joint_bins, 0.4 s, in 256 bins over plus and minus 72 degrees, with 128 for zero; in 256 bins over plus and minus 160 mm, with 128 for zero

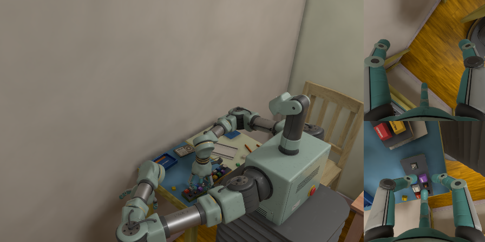R joints 77 7 -89 111 -142 116 114, 373 42 55, 2 -1 -100, -65 76 -2, 36, tips 0 -26 146, 22 13 147, -23 13 147. L joints 70 73 -74 131 -149 107 -87, 418 369 105, 30 12 -95, -32 -92 -21, 142, tips 0 82 147, 71 -41 147, -71 -41 147. Torso joints 342. Base. Camera -406 955 1211, 58 -59 -56, -70 -72 2

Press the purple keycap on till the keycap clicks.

126 130 127 127 129 124 121 35 128 133 128 124 125 128 132 125 128 128 128 128 128 128 128 128 255 128 128 128 128 128 128 128 128 128 128 128 128 128
